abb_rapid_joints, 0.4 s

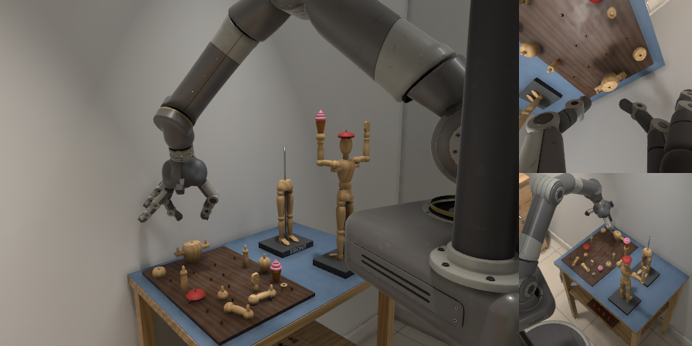R joints -32 42 3 89 -41 48 -26, 651 310 174, 32 -12 -94, 37 93 0, 48, tips 0 -37 176, 30 123 159, 0 35 178, -30 125 157. Torso joints 791. Camera -278 472 454, 91 -36 -19, -37 -93 -3
MoveAbsJ [-32.3,41.5,3.1,89.4,-41.4,47.8,-26.0], vmax, fine, tool0;
g_MoveTo 48.2;
Set_thumb [0.0,-36.9,175.7];
Set_index [30.3,122.7,158.8];
Set_middle [0.0,34.7,178.1];
Set_ring [-30.3,124.8,156.7];
Set_torso [791.4];

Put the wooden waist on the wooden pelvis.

MoveAbsJ [-31.1,51.6,9.7,79.1,-38.9,50.4,-36.7], vmax, fine, tool0;
g_MoveTo 48.3;
Set_index [30.3,125.2,156.4];
Set_middle [0.0,34.8,178.0];
